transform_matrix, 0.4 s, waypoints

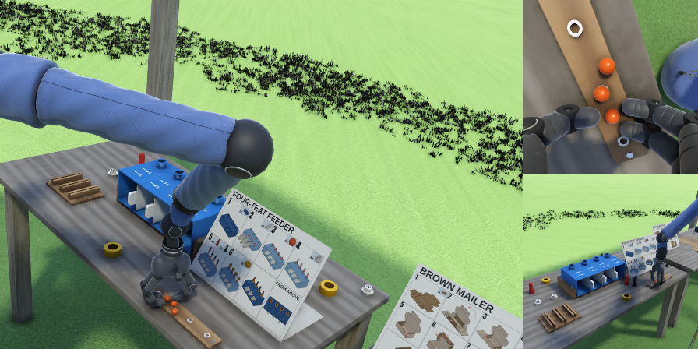R 429 -551 14, 1 1 -100, -62 78 0, 24, tips 0 -24 158, 15 22 159, -15 23 160. Base. Camera -798 -1081 1093, 88 22 -43, 31 -94 14
matrix: -0.784 -0.620 0.007 0.429 -0.620 0.784 0.006 -0.551 -0.009 0.001 -1.000 0.014; gripper: 0.024; thumb: 0.000 -0.024 0.158; index: 0.015 0.022 0.159; middle: -0.015 0.023 0.160
base: 0.000 0.000 0.000

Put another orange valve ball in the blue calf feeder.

matrix: -0.784 -0.621 0.007 0.429 -0.621 0.784 0.006 -0.551 -0.010 0.001 -1.000 0.012; gripper: 0.011; thumb: 0.000 -0.018 0.159; index: 0.015 0.015 0.160; middle: -0.015 0.015 0.160
base: 0.000 0.000 -0.001
